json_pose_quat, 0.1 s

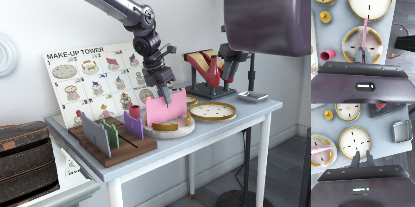R 386 -156 152, 34 -3 -94, -9 -100 0, 20. L 423 91 103, 3 -32 -95, -100 -9 0, 5. Base. Camera -330 567 389, 82 -47 -32, -51 -86 -6
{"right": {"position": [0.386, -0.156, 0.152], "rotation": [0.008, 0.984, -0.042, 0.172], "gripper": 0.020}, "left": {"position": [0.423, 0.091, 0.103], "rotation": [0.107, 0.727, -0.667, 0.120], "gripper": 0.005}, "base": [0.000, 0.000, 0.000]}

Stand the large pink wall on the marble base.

{"left": {"position": [0.422, 0.091, 0.096], "gripper": 0.000}}
